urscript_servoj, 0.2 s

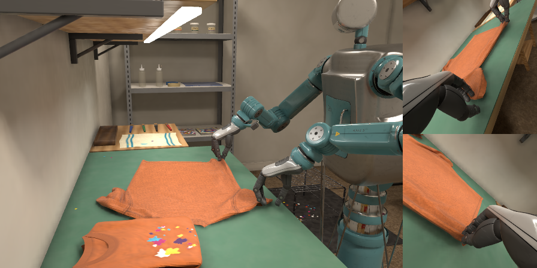R joints 47 19 -51 107 9 -90 53, 537 -82 29, 6 0 -100, 100 -1 6, 0, tips 15 40 125, 22 51 126, 4 45 123. L joints 36 78 -55 133 29 -49 54, 420 279 21, 6 -2 -100, -96 28 -7, 23, tips 16 -31 125, 21 -70 125, 3 -67 126. Torso joints 254. Base. Camera 628 1109 414, -1 -97 -24, -100 1 0
servoj([0.8216, 0.3254, -0.8957, 1.8592, 0.1557, -1.5746, 0.9301]) # right
rq_move(255) # right
set_thumb([0.015, 0.040, 0.125]) # right
set_index([0.022, 0.051, 0.126]) # right
set_middle([0.004, 0.045, 0.123]) # right
servoj([0.6242, 1.3556, -0.9606, 2.3213, 0.5073, -0.8467, 0.9395]) # left
rq_move(195) # left
set_thumb([0.016, -0.031, 0.125]) # left
set_index([0.021, -0.070, 0.125]) # left
set_middle([0.003, -0.067, 0.126]) # left
set_torso([0.254])
set_base([0.000, 0.000, 0.0000])

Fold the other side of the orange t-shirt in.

set_thumb([0.019, 0.073, 0.109]) # right
set_index([0.019, 0.028, 0.115]) # right
set_middle([0.005, 0.040, 0.120]) # right
servoj([0.6182, 1.3608, -0.9615, 2.3263, 0.4996, -0.8434, 0.9469]) # left
rq_move(146) # left
set_thumb([0.015, -0.019, 0.124]) # left
set_index([0.021, -0.075, 0.126]) # left
set_middle([0.004, -0.074, 0.125]) # left
